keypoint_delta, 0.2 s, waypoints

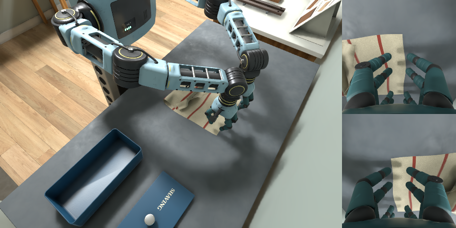R 191 677 420, 0 100 0, -77 0 64, 30, tips 18 -23 131, 19 23 131, -19 23 131, -19 -23 131. L 271 677 517, 0 100 0, 77 0 -64, 30, tips 18 23 131, 19 -23 131, -19 -23 131, -19 23 131. Base. Camera 718, 1 83 56, 100 -1 0

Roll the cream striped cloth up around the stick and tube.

R497506502504500498497499503t500500500i500500500m500500500r500501500 L497504502498500503503500496t500500500i500500500m500500500r500499500 B500500500
